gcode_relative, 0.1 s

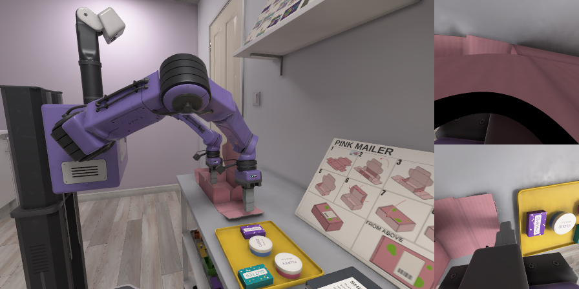R 513 -249 49, 0 -18 -98, 1 -98 18, 0. L 511 127 15, 1 0 -100, 1 -100 0, 7. Base. Camera 211 -817 362, 32 93 -16, 95 -32 0

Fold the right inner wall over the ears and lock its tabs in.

T1 G91 G1 X0.5 Y6.5 Z-3.7 A2.4 B-0.2 C0.0 S0.0
T2 G91 G1 X0.0 Y0.0 Z0.0 A0.0 B0.0 C0.0 S0.0
